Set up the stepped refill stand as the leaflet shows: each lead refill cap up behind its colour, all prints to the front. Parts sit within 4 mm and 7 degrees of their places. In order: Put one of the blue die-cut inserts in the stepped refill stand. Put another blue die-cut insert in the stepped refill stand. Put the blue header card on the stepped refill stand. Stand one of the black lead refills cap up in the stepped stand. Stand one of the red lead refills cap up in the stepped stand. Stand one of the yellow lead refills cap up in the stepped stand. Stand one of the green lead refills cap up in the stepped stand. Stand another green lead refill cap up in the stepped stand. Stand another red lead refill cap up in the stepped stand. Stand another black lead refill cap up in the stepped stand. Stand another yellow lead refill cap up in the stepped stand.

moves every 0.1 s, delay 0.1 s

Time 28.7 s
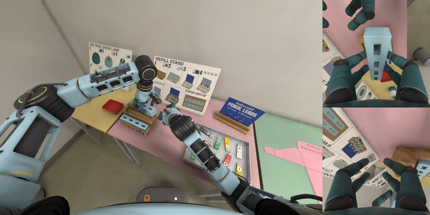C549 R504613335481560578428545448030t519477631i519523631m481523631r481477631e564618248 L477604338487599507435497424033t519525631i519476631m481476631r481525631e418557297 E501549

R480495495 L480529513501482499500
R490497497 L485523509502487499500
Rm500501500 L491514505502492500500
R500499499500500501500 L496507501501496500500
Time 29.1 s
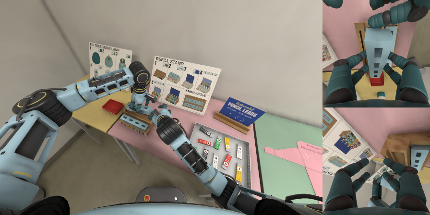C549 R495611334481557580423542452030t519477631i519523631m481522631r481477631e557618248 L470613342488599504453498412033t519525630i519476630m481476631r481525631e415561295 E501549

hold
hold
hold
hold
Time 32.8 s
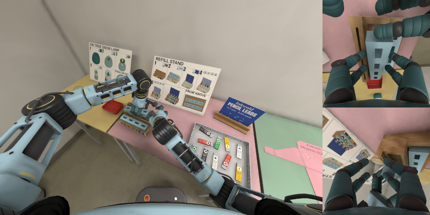C549 R491616335481557580422541452030t519477631i519523631m481523631r481477631e555618248 L469620343483598503457496410043t519530631i519470631m481470631r481530631e417564296 E501549

R500503500 L500498499
R500507500 L500496499
R501512499500499500500 L500493499
R502516499 L501488499500501500500
R503519498 L501484499
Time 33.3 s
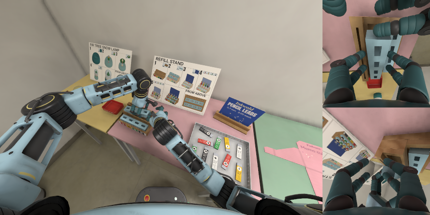C549 R492617335480557580422541452030t519477631i519523631m481523631r481477631e556618248 L469620343483598503457495410045t519530631i519469631m481469631r481531631e417564296 E501549

R502520498 L501482499
R502519498 L501483499
R501516499m500507502 L501487499
R500513499 L500491499
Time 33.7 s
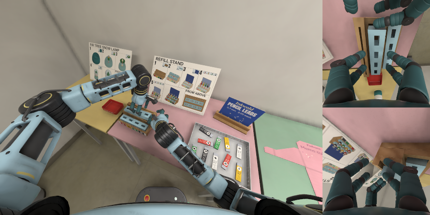C549 R493623335480557580423541451030t519477631i519523631m481522631r481477631e559619246 L469615343483598504457496410045t519530631i519469631m481469631r481531631e417562296 E501549

R499510499
R499507499
hold
hold
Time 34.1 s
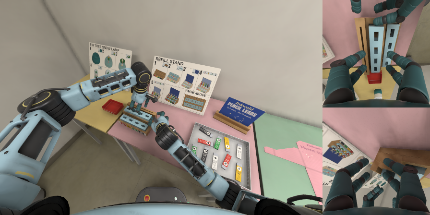C549 R493627335480557579423541451030t519477631i519523631m481523631r481477631e560619245 L469612343483598503457495410045t519530631i519469631m481469631r481531631e417561296 E501549

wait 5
L499500499
hold
Rm500507501
hold
hold
R500499499 L498498497500498500500
R502497498t500505500i500494500m500499501r500505500 L496495493500495500500
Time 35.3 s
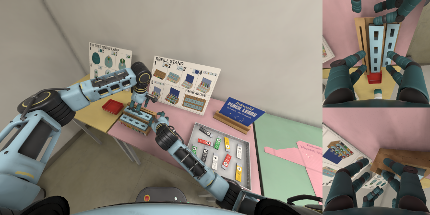C549 R493627335480557579423541451030t519477631i519523631m481523631r481477631e560619244 L469613343483598503457495410045t519530631i519469631m481469631r481531631e417561296 E501549

R505493497500500499500m500496500 L493491486500489500500
R508488495501499497500t500505500i500494500m500495500 L491487479501484500500
R510484493503498493500t500504500m500494500r500504500 L488483473501480499500e479492492
R511483491505497488500t500504499i500494498m500494498r500505499 L487481468502477498500e476485491
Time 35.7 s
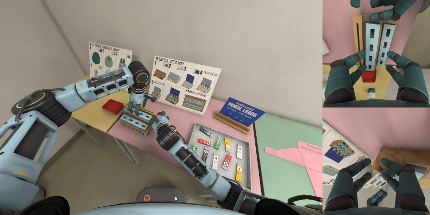C549 R495625334480557580424542451020t519482631i519518631m481520631r481481631e562619244 L468610339483598502468496405045t519530631i519469631m481469631r481531631e415561295 E501549

R512484490507495484500t500510496i500484494m500484494r500515495 L485479465501476498500e471484487
R512487489508494480500t500501500i500499500m500498500r500501500e510498503 L484479463501475498500e472483486
R513488489509494478500t500498501i500504501 L484478463501475498500e473482485
R514489489509494477500 L485479463501476498500e474484484
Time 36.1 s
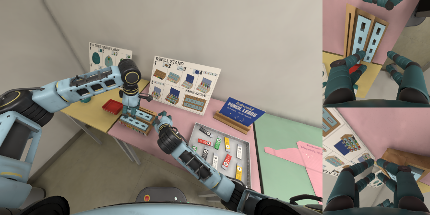C549 R499620331486554583436558451006t519488630i519509629m481511629r481489629e565619245 L463604328485599500493499400045t519530631i519469631m481469631r481531631e406556291 E501549

R514488490510495476500 L486479464501477498500
R515488491510495476500 L487481466501478498500
R515488491511496477500 L489484472501482499500
R516488492511496477500 L492488479500486499500
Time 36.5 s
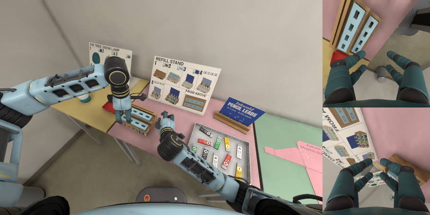C549 R503617328494548588456578455016t519484631i519516631m481515631r481484631e569618246 L458597318488599499518502402045t519530631i519469631m481469631r481531631e398552286 E501549

R517488494512496478500 L496493487
R517489496513496478500
R517490498514496478500
R517490499515496479500 L500499498
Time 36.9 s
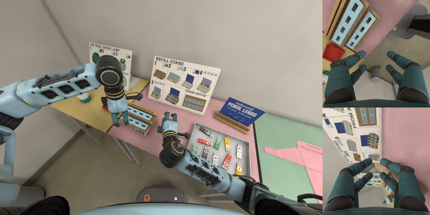C549 R509613327500536593479591465016t519484631i519516631m481516631r481484631e575616248 L457595314489599498527501404045t519530631i519469631m481469631r481531631e395551283 E501549

R518490502517496480500
R518491503517496481500
R519493506518495482500
R519493508518495482500
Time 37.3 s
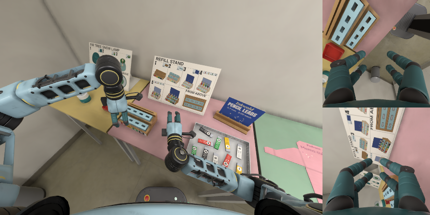C549 R514609328502519598502598481016t519484631i519516631m481516631r481484631e583613249 L457595313488599498527501404045t519530631i519469631m481469631r481531631e394551283 E501549

R520495510519494483500
R521497511519493483500
R523499511518491483500
R525500512517490483500
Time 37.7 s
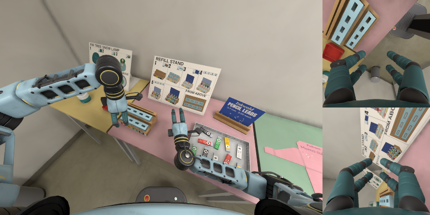C549 R520607331497498600521598503016t519484631i519516631m481516631r481484631e592608250 L457595313488599498527501404045t519530631i519469631m481469631r481531631e394551283 E501549

R529503512516489482500
R532504513515489482500
R537506512513489481500
R541507511511489480500
